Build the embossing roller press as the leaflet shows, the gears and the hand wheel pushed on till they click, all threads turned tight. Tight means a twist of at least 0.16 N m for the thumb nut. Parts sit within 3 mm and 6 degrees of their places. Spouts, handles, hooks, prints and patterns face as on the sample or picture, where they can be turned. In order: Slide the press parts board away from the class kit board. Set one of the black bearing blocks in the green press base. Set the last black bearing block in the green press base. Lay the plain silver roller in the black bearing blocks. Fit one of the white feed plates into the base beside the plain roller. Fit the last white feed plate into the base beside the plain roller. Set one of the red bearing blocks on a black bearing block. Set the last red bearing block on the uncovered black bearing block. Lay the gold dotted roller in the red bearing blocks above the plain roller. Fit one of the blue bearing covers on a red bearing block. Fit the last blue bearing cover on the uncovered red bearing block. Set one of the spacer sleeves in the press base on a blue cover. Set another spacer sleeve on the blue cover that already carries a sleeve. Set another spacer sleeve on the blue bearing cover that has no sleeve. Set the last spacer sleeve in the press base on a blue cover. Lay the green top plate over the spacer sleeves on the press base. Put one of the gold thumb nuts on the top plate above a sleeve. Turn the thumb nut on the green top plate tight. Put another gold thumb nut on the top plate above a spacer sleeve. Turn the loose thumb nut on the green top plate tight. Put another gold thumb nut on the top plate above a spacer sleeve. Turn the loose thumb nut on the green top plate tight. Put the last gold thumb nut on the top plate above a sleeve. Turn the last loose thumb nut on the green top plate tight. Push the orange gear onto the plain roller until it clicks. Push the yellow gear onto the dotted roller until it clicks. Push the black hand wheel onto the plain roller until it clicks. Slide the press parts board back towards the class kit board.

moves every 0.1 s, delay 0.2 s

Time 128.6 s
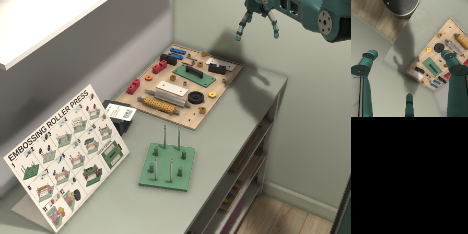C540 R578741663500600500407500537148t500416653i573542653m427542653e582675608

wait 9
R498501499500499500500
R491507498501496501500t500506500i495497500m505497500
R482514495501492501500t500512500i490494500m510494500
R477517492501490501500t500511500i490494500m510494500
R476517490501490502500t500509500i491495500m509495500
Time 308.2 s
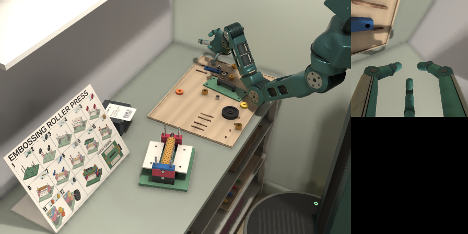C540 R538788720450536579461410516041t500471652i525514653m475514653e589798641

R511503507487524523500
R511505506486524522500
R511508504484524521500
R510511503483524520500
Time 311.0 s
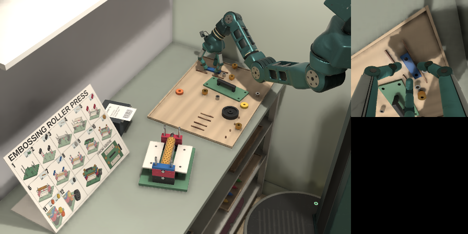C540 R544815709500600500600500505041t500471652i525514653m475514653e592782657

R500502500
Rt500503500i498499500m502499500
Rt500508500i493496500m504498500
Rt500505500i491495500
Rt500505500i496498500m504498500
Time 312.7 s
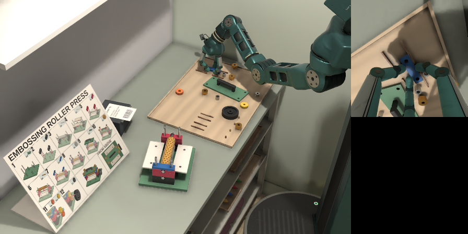C540 R544817709500600500600500505024t500482651i520512652m484509651e592783656

R500486499
R500485500i487493494m506498498
R500486500i487493494m506498497
R500491500m506498497
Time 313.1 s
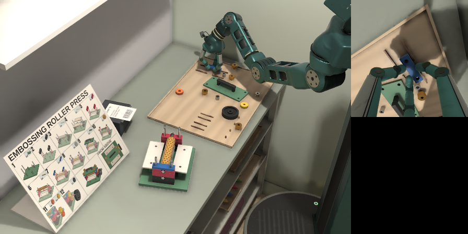C540 R544813709500600500600500505023t500482651i521512653m484509651e592782657

Ri486493494m506498498
Rm506499498
Rm506499498
Rm507499497
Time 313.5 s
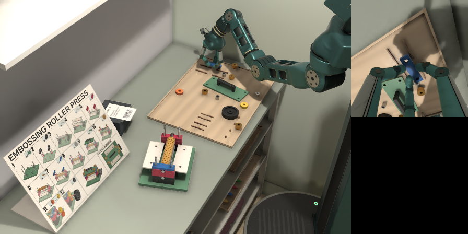C540 R544810709500600500600500505023t500482651i521512652m484509651e591780658

R500497500m507499497
R500492500i486492493m507499497e500493500
R500486500t500504499m507499498e500486499
R500480500m507500498e500480499
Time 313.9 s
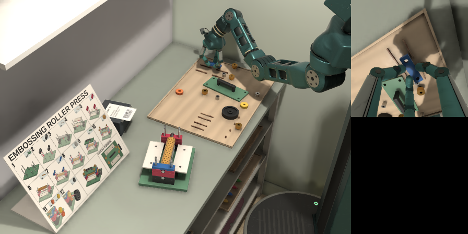C540 R544810709500600500600500505023t500482651i521512652m484509651e591780658

R500477499m507500498e500478500
R500474499m507500497e499477501
R500476500m507500497e500478501
R500478500m507500498e500479500
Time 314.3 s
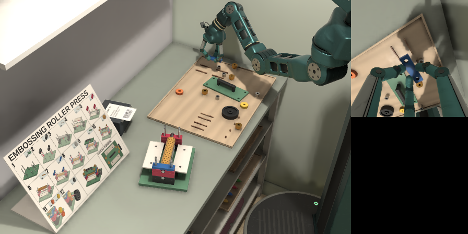C540 R544802709500600500600500505024t500482651i520512652m484509651e591773658

R500479500i485492493m507500498e500479500
R500480500i485492493m507500498e500480500
R500481500i485492493m507500498e500481499
R500480500i485492493m507501498e500480500
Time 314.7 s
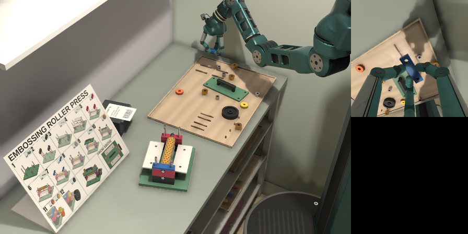C540 R544791709500600500600500505024t500482651i520512652m484509651e591763658

R500480500i485492493m507501498e500480500
R500481500i485492493m507501498e500481500
R500481500i485492493m507501498e500481499
R500480500i485492493m507501498e500480499
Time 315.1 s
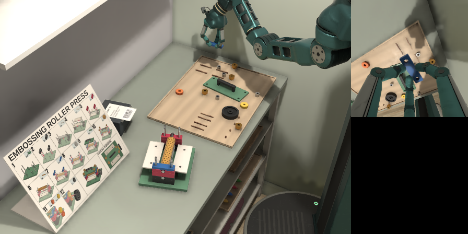C540 R544783709500600500600500505024t500482651i520512652m484509651e591755658

R500479499i485492493m507501498e500479499
R500478499i485492493m507501498e500479499
R500479500i485492493m507501498e500479500
R500480500i485492493m507501498e500480500
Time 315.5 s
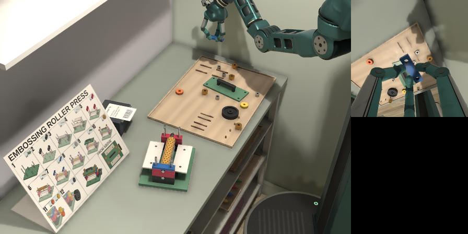C540 R544775709500600500600500505024t500482651i520512652m484509651e591747658

R500480500i485492493m507501498e500480500
R500479500i485492493m506501498e500480500
R500481500i485492493m506501498e500481500
R500485500t501504499i485492493m506501498e501483499
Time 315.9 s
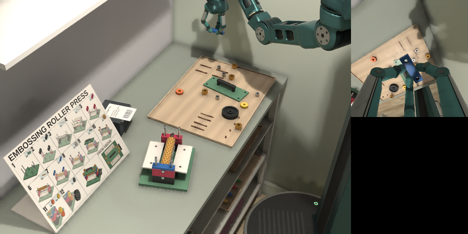C540 R544767709500600500600500505024t500482651i520512652m484509651e591738658

R500490500t501504499i485492493m507501498e501487498
Ri485492493m506501498
Rt501504498i485492493m506501498
Rt501504498i485492493m506501498
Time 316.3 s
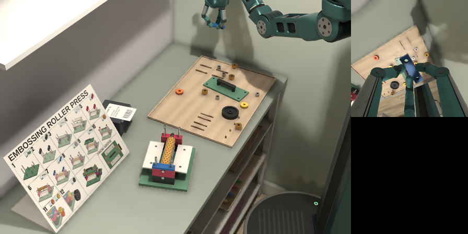C540 R544760709500600500600500505024t500482652i520512652m484509651e591731658

R500499500t501504498i485492493m506501498
Rt501504498i485492493m506501498
R498500497t501504498i485492493m506501498
R489502490t501504498i485492493m506501498
R478505480500499499500t501503499i485492493m506501498
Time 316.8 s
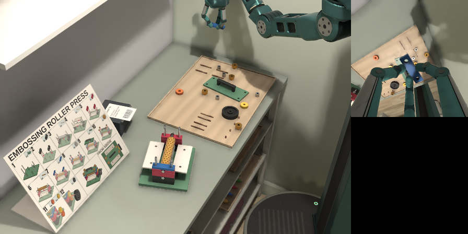C540 R544761709500600500600500505024t500482652i520512652m484509651e591731658

R468508471500497498500t501503499i485492493m506501498
R463510464500497498500t501504499i485492493m506501498
R461510458500497499500t501504498i485492493m506501498
R462510455500497499500t501504498i485492493m506501498
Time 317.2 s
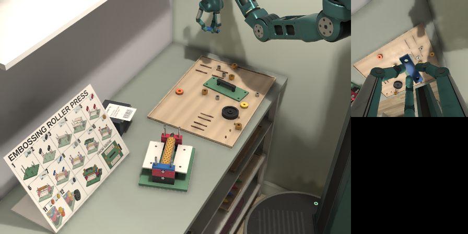C540 R537763702501600500600499507024t500482652i520512652m484509651e587733653

R464510453500496499500t501504498i485492493m506501498
R466510452499496499500t501504498i485492493m506501498
R468510450500497499500t501504499i485492493m506501498
R470510448500497500500t501504499i485492493m506501498
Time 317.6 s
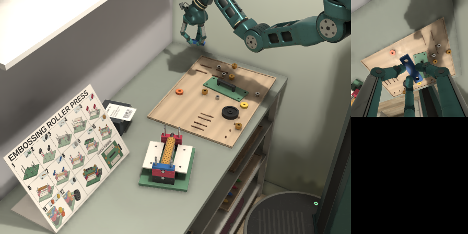C540 R521767683503600500599497512024t500482651i520512652m484509651e578738643

R473509447500497500500t501504499i485492493m506501498
R475509447500496500500t501504498i485492493m506501498
R478509445500496500500t501504498i485492493m506501498
R480509444500496500500t501504498i485492493m506501498
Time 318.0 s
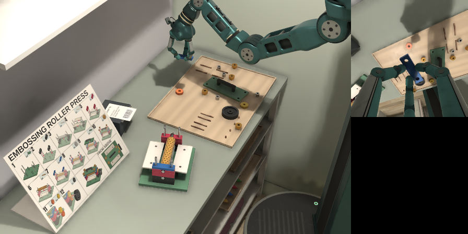C540 R510771664504600500599496516024t500482652i520512652m484509651e573742631

R483509443500497500500t501504498i485493493m506501498
R485509443500497500500t501504498i485493493m506501498
R488509442500496501500t501504498i485493493m506501498
R491508442499496501500t501504499i485493493m506501499
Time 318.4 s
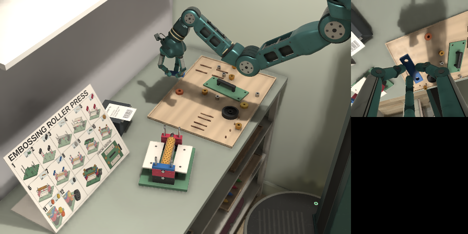C540 R501775638504600501597496522024t500482652i520512652m484509651e569747618

R494508441499496501500t501504499i485493493m506501499
R496508441500496501500t501504498i485493493m506501498
R499508441500496502500t501504498i485493493m506500498
R502507443499496502500t501504498i485493493m506500498
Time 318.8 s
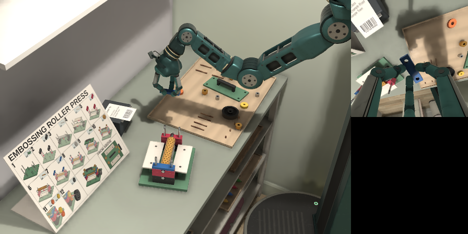C540 R497779613503600501596497527024t500482652i520512652m484509651e569751605

R504506450499497501500t501504499i485493493m506501498
R505504458499497501500t501504499i485493493m506501498
R505504466t501504498i485493493m506501498
R504503475500498501500t501504498i485493493m506501498
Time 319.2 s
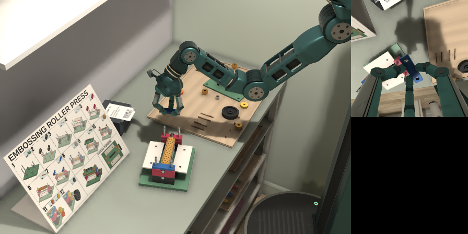C540 R498782592501600501595499532024t500482651i520512652m484509651e572755593

R502502487t501504498i485493493m506501498
R501500496t501504498i485493493m506501498
Rt501504498i485493493m506501498
Rt501504498i485493493m506501498
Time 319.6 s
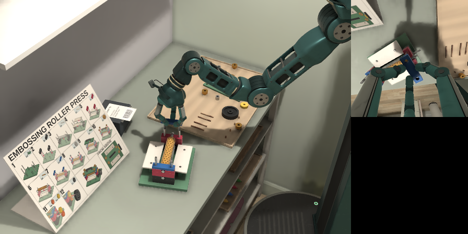C540 R500783579500600501594500535024t500482652i520512652m484509651e574757588

R500501500t501504499i485493493m506501498
R500503500502499500500t501504499i485493493m506501498
R500505500504499500500t501504499i485493493m506501498
R500505500504499500500t501504498i485493493m506501498
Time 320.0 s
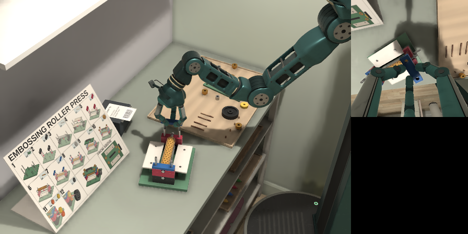C540 R500783579500600500594500535024t500482651i520512652m484509651e574757588

R500505499t501504498i485493493m506501498
R500506499501500500500t501504498i485493493m506501498
R500506500t501504498i485493493m506501498
R500506500t501504498i485493493m506501498
